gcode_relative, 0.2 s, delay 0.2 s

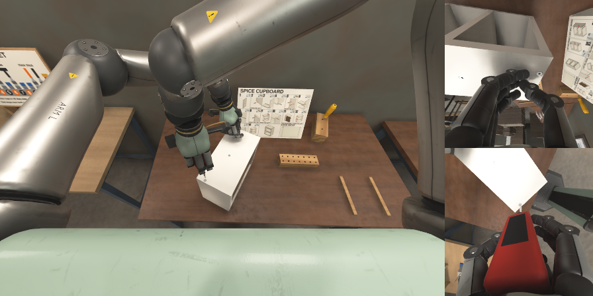R 352 75 429, 0 2 -100, -93 -38 -1, 37, tips 0 -22 143, 23 28 146, 0 33 147, -23 -15 137. L 565 -64 278, -16 -34 -93, 90 -43 0, 0, tips 0 9 144, 23 7 139, 0 -6 147, -23 -2 145. Base. Head 0 57. Camera 123 0 848, 54 0 -84, 0 -100 0

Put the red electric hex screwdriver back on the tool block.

T1 G91 G1 X0.7 Y-2.2 Z4.5 A0.0 B0.3 C-0.8 S21.7
T2 G91 G1 X0.3 Y0.1 Z4.4
